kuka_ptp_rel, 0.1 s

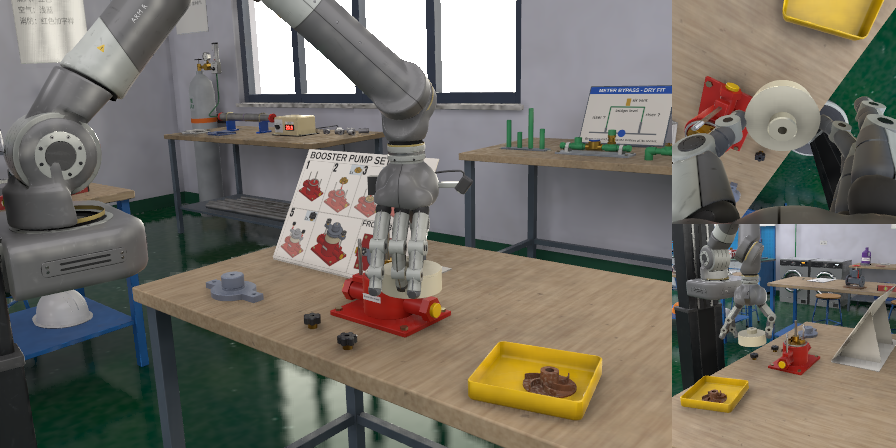R joints 2 35 -31 105 10 54 84, 536 -244 151, 0 0 -100, -82 -58 0, 94, tips 0 -61 176, 30 100 175, 0 55 178, -30 100 174. Torso joints 790. Base. Camera -169 -1080 484, 54 81 -23, 82 -57 -5

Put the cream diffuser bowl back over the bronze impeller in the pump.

PTP_REL {A1 -2.32, A2 -1.15, A3 -0.61, A4 -0.60, A5 -1.51, A6 1.93, A7 1.99}
GRIP(78.6)
